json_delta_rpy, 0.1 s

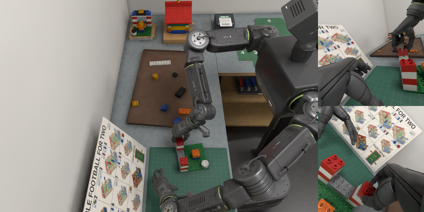R 498 71 87, 0 0 -100, 100 0 0, 15, tips 12 21 104, 12 58 105, 5 37 52, -9 35 47, -18 35 43. L 576 229 66, -28 -51 -81, -56 78 -30, 81, tips 13 10 103, 18 -89 104, 3 -90 105, -11 -90 102, -24 -88 86. Base. Camera 626 634 1093, -5 -61 -79, -99 14 -5

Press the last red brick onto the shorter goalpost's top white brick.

{"right": {"grip": 0.00}}
